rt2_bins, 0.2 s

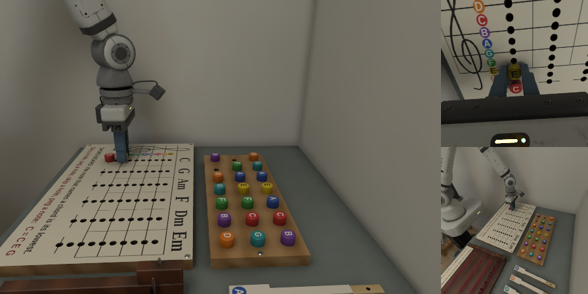R 406 255 16, 0 0 -100, 0 -100 0, 21. Camera 571 -434 305, 8 93 -37, 100 -7 2

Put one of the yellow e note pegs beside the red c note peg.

0 128 128 126 128 128 128 228
